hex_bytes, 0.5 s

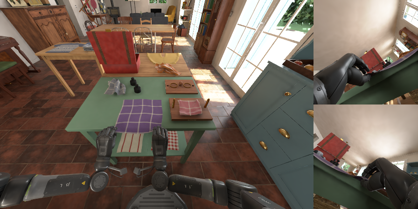R -2 511 304, -1 34 94, -1 -94 34, 10, tips 15 33 125, 21 58 126, 4 58 126, -12 55 122, -28 59 109. L -229 511 302, 1 34 94, 0 94 -34, 8, tips 15 -35 125, 21 -58 126, 4 -58 125, -13 -54 122, -28 -59 109. Base. Head 0 40. Camera 528, 0 71 70, 100 0 0

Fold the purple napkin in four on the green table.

7FF7CF7FC80E80480BFFF7FC86F7FA8037967F27FF7927F77FF7AE7F57FC7988018038347FE7F28027FDFFF80179A7FE8028707F480086F8037FF8417FA7FD863801800800800800800
